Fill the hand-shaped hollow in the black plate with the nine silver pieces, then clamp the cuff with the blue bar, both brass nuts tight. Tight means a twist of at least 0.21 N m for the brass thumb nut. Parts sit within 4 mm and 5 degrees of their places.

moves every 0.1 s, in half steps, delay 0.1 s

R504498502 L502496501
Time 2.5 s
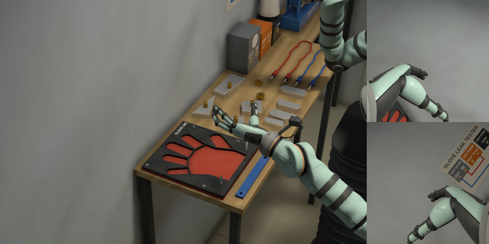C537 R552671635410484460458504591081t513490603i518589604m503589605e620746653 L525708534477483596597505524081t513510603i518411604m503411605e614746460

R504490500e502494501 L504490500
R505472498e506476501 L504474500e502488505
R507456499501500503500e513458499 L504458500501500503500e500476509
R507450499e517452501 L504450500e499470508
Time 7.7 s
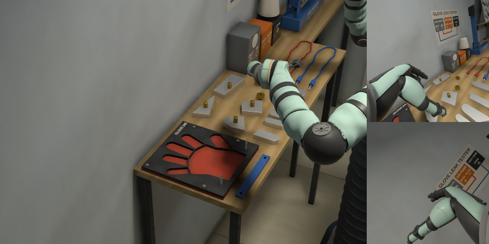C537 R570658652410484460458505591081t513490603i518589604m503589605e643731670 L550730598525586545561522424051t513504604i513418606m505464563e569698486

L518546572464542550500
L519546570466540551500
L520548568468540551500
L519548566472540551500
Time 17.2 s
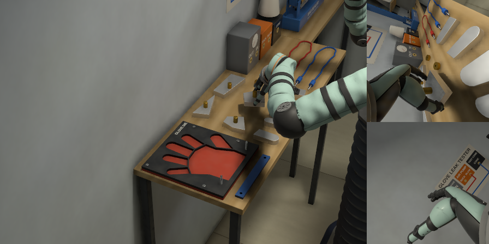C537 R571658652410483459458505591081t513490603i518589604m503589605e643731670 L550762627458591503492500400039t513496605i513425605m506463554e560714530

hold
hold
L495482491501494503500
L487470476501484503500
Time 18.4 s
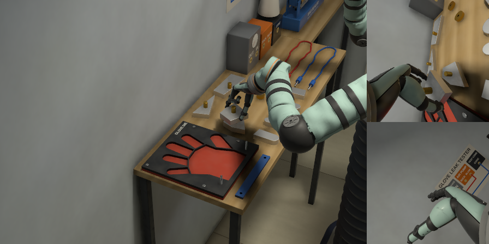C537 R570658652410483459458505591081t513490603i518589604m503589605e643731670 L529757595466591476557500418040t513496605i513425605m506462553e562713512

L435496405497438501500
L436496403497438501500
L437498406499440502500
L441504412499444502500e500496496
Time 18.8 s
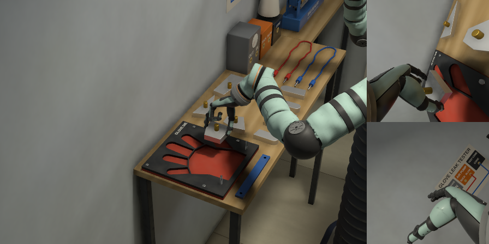C537 R570658652410483459458505591081t513490603i518589604m503589605e643731670 L515757573480591463588499452040t513496605i513425605m506462553e563712506

L453516428498454499500e499500502
L468530450498468499500e500508509
L485534476499484502500
L497528492
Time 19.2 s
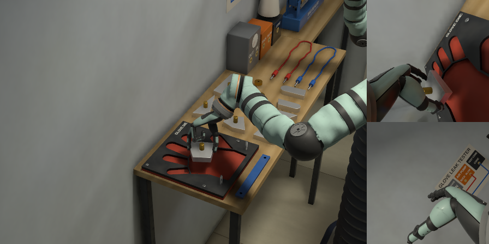C537 R570658652410484459458505591081t513490603i518589604m503589605e643731670 L505761558495591458599498484040t513496605i513425605m506462553e564712506

L503516499
L504502502
hold
hold
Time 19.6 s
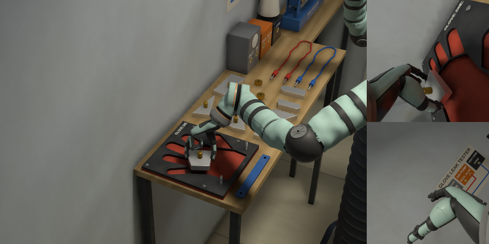C537 R570658652410483459458504591081t513490603i518589604m503589605e643731670 L504766557495591458599499487040t513496605i513425605m506462553e565714506

hold
hold
hold
L504494502
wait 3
L502496501498498499500
L504496502496498498500
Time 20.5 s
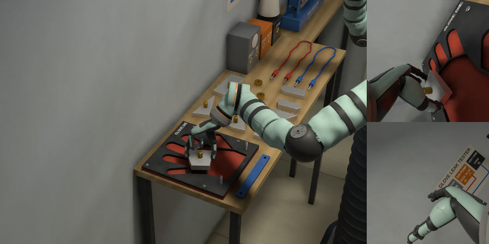C537 R570658652410483459458505591081t513490603i518589604m503589605e643731670 L504766557495591458599499487040t513496605i513425605m506462553e565714506

L504498502
L502500501
L503502499
L504504500
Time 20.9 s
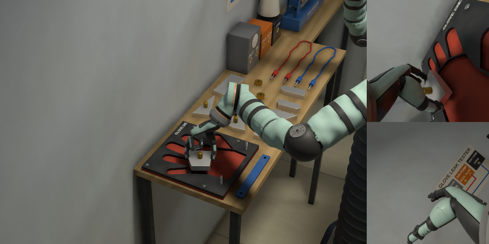C537 R570658652410483459458505591081t513490603i518589604m503589605e643731670 L504767557496590457599498487040t513496605i513425605m506462553e564715507

L504506502
L504506502
L502506501
L503506499
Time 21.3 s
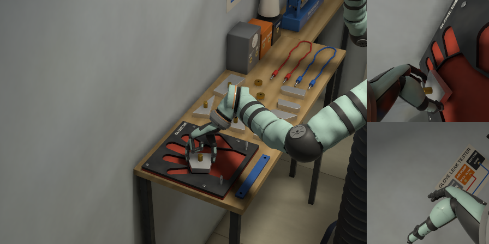C537 R570658652410483459458505591081t513490603i518589604m503589605e643731670 L504769557496590457599498487040t513496605i513425605m506462553e565715508

L503506499
L502506501
L500502500
L499496497
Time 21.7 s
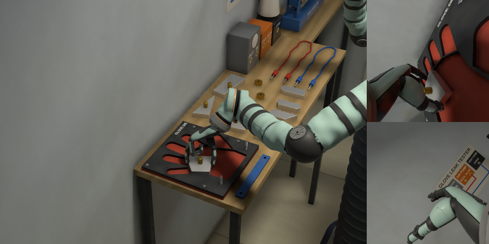C537 R570658652410483459458505591081t513490603i518589604m503589605e643731670 L504772557496590457599498487040t513496605i513425605m506462553e565716508

hold
L501496498t501482499i501518499
Lt500494500i500506500
Lt499500500i500499500
Lt500501500i500498500
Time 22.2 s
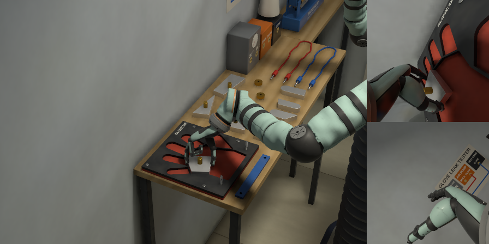C537 R571658652410483459458505591081t513490603i518589604m503589605e643731670 L504771557496590457599498487041t514497605i513425605m506462553e565716508

Lt500501500i500498500
Lt500501500i500498500
Lt499505500i500494500m500500501
Lt499507500i500493500m500501505
Lm500500505
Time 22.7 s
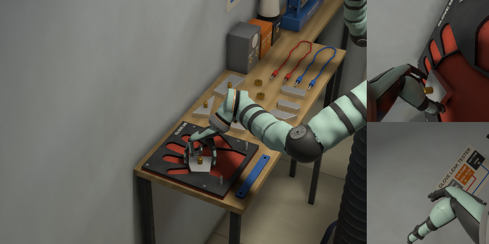C537 R570658652410483459458505591081t513490603i518589604m503589605e643731670 L504771556496590457599498487046t514501605i513421605m506462553e565716508

Lt500502500m500500505
Li499500500m500500505
hold
hold
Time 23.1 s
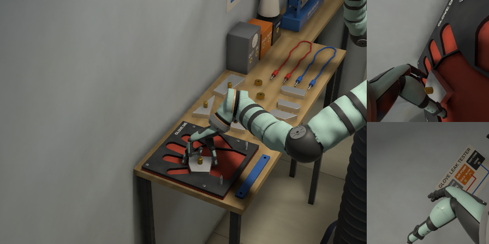C537 R570658652410483459458505591081t513490603i518589604m503589605e643731670 L504771556496590457599498487054t513506605i513416605m506463560e565716508

L503474499t500502500i500498500
L505450502500502500500t500498500i500502500m500500501
L521436512506518501500t500492500i500508500
L540434523512538497500t500489500i500510500
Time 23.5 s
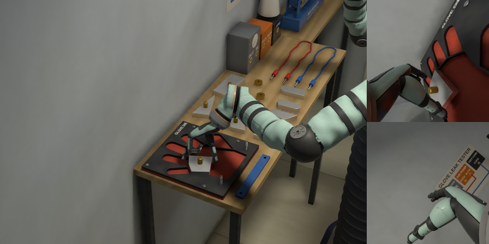C537 R570658652410483459458505591081t513490603i518589604m503589605e643731670 L504767556496590457599499487055t513507604i513416605m506463562e565715507

L557454530519556493500t500491499i500507499e511458437
L568480535522568490500t499493499i500507499e519460434
L570494538522574486500t500497500i500503500
L570498540521574483500t500499500i501500500
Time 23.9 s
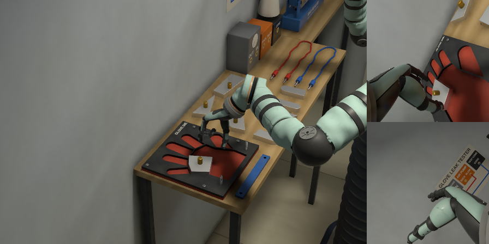C537 R571658652410483459458504591081t513490603i518589604m503589605e643731670 L514757563485595472587499450037t513495605i513427605m506463563e567707494

L569496542518574480500t500495500i500505500m500500499
L567496541517574477500t500499500i500502500m499500500
L567496541513574475500t500497500i500504500
L567496541510574474500t500500499i500499500
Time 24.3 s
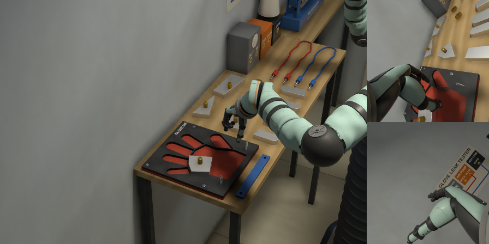C537 R570658652410483459458504591081t513490603i518589604m503589605e643731670 L529758572489599492546498411031t513491605i513431605m505463562e569700487

L566496543508574473500t500499500
L565498545503574473500t500501500m501500500
L564498547499574473500
L563502546496570474500
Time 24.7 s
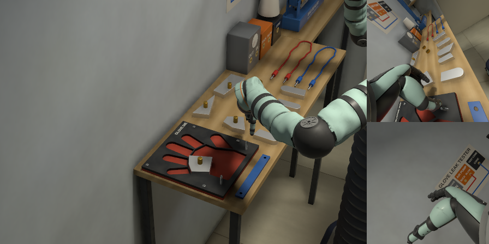C537 R570658652410484459458504591081t513490603i518589604m503589605e643731670 L544758581506600498493499400031t513491604i513431605m505463562e564699493

L553516537495558478500
L540532527496542485500
L524534515497524492500
L508530506
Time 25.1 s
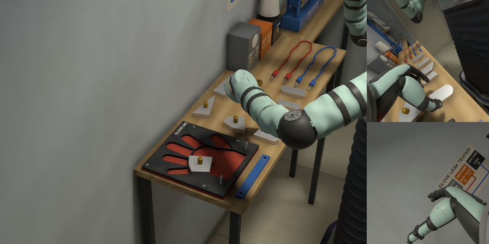C537 R570658652410484460458505591081t513490603i518589604m503589605e643731670 L555762589519598490451500413032t513491604i513431605m506463562e560706508

L503516499
L503504499
hold
hold
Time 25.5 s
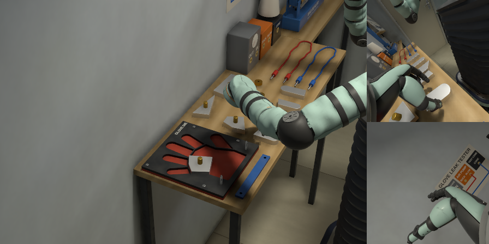C537 R570658652410483459458504591081t513490603i518589604m503589605e643731670 L556766590520597488448500415032t513491604i513431605m506463562e560708511

L502512501
L502528501
L503530499
L503524499
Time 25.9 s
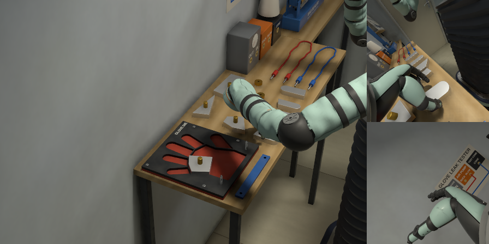C537 R570658652410483459458505591081t513490603i518589604m503589605e643731670 L556771590520597488448500415032t513491604i513431605m506463562e561710512

L502512501
L502502501499502502500
hold
Lt500497500i500503500
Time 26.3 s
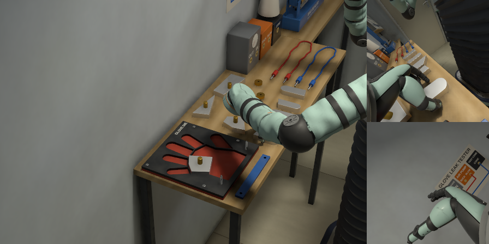C537 R570658652410483459458505591081t513490603i518589604m503589605e643731670 L556774590519597488447500415032t513491604i513431605m506463562e561712513

Lt500495500i500505500
Lt500495500i500505500
Lt500495500i500505500
Lt500496500i500505500
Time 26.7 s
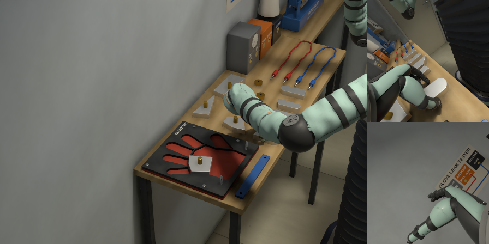C537 R570658652410483459458505591081t513490603i518589604m503589605e643731670 L556774590519597488447500415025t513487605i513435605m506463562e561712513

Lt500496500i500505500
Lt500496500i500505500
Lt500501500i500505500
Lt500499500i500501500
Lt500494499i501506499m500500499
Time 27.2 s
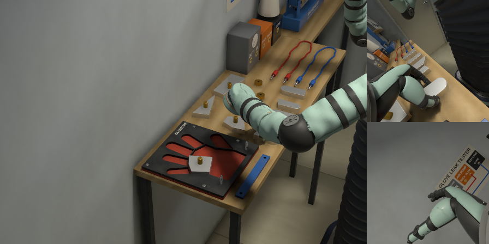C537 R570658652410483459458505591081t513490603i518589604m503589605e643731670 L556774590519597488447500415020t513484605i513441606m506463562e561712513

Lt501487497i501510497m500500497
Lt501485497i502513497
Lm500500497
Lt501486497i502514496m500500497
hold
L503494499m500500497
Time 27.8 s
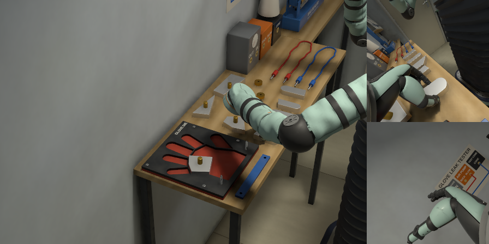C537 R570658652410483459458505591081t513490603i518589604m503589605e643731670 L556774590519597488447500415017t513482604i514442605m506463558e561712513

L503490499
L502470501
L502450501m500500498
L502442501
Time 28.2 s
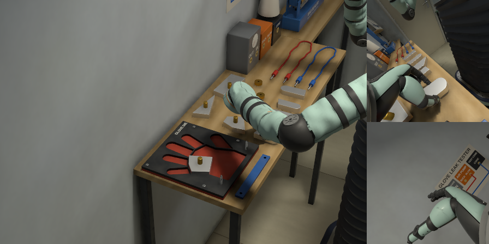C537 R570658652410483459458505591081t513490603i518589604m503589605e643731670 L556771590519597488447500415017t513482604i513442605m506463556e561711512

L503446499
L503464499m500499498
hold
hold
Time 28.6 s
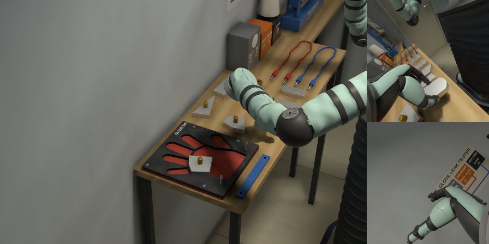C537 R571658652410483459458504591081t513490603i518589604m503589605e643731670 L556761590519597488447500415017t513482604i513442605m506463554e559705510

hold
hold
L496482500500490500500
L487470499500476500500
L471476496500456500500
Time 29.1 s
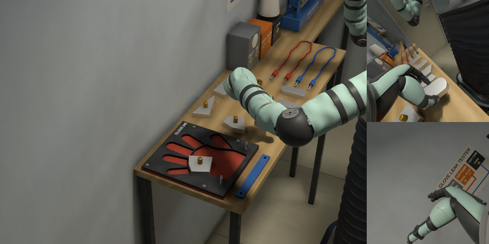C537 R570658652410483459458505591081t513490603i518589604m503589605e643731670 L555760590519597488450500414017t513482604i513442605m506462552e559705509

L457488494500436500500
L450494493502426501500
L449494492502422501500
L449496492500422500500
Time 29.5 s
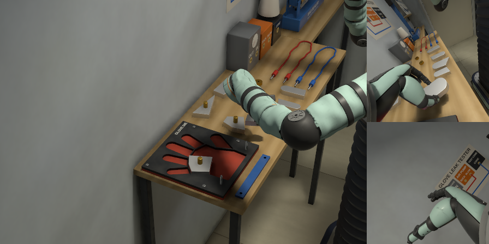C537 R570658652410483459458504591081t513490603i518589604m503589605e643731670 L547757589523597498491500400017t513482604i513442605m506462552e561702501

L449498492500420500500
L450496493501420503500
L450496493501422503500e507506490
L450496495501420503500
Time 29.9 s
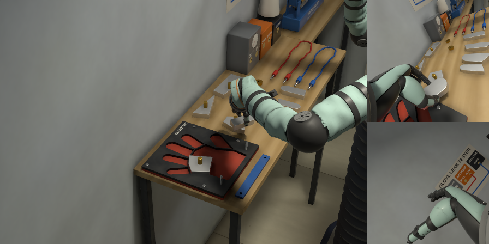C537 R570658652410483459458504591081t513490603i518589604m503589605e643731670 L535757588520597510548499412017t513482604i513442605m506462552e562698496

L450498495499420502500t502485497
L450496495499420502500
L450496495501420503500
L451496496501420503500
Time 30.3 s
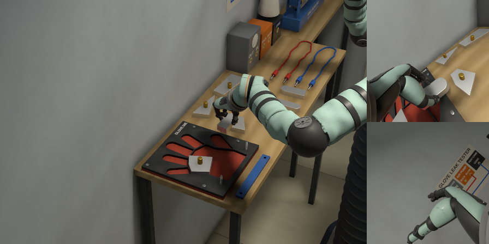C537 R570658652410484459458504591081t513490603i518589604m503589605e643731670 L523757587511597520589499455017t513482604i513442605m506462552e563703497

L451496496499420502500
L451496497497420501500
L451496497497420503500
L451500496498422504500
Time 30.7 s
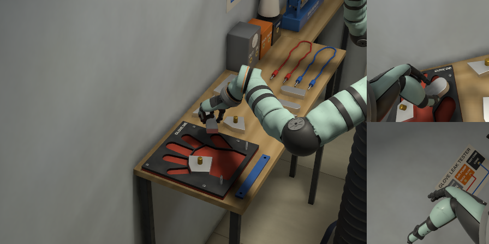C537 R570658652410484460458505591081t513490603i518589604m503589605e643731670 L511757586498597523599499513017t513482605i513442605m506462552e562710508

L455506497499426502500
L468524499497442501500
L478542499497462503500
L491542500499480502500
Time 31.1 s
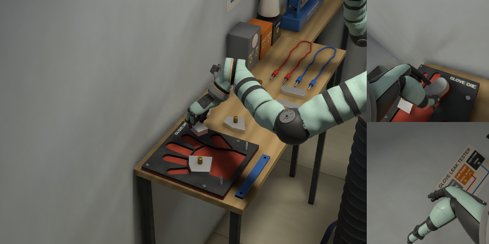C537 R570658652410484460458505591081t513490603i518589604m503589605e643731670 L501760585487597519579499561017t513482605i513442605m506462552e561715524

L500532500
L503518497e500500509
Le498496505
hold
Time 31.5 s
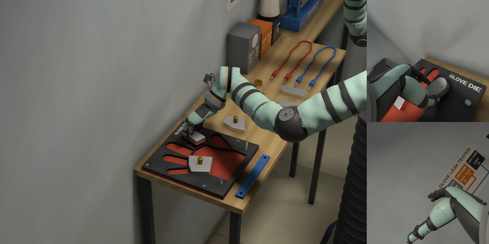C537 R570658652410483459458505591081t513490603i518589604m503589605e643731670 L499768585485597517574500568017t513482605i513442605m506462552e562717529

hold
L498498499497500497500
L495500498494502493500
L496500498
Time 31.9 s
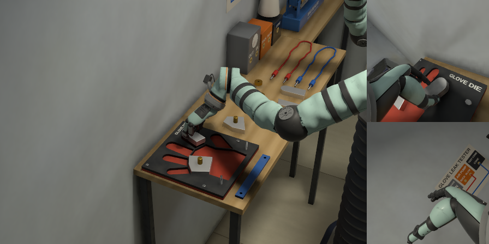C537 R570658652410483459458505591081t513490603i518589604m503589605e643731670 L499768585486598516574499568017t513482605i513442605m506462552e561717529

L501500498
L503502499
L503506499
L503506499
